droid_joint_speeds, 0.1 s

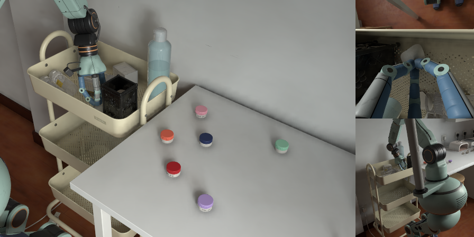R joints 1 32 109 -26 45 -34, 386 -84 20, -22 -31 -92, 53 76 -38, 0, tips 0 -6 148, 7 3 147, -9 5 148. Torso joints 195. Base. Camera -433 -831 821, 69 37 -62, 52 -85 6

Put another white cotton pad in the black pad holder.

[0.08, -0.32, 0.10, 0.26, 0.04, 0.08, 1.00, 0.000, 0.000, 0.000, 0.000, 0.000, 0.000, 0.000, 0.000, 0.000, 0.000, 0.000, 0.000, 0.00]
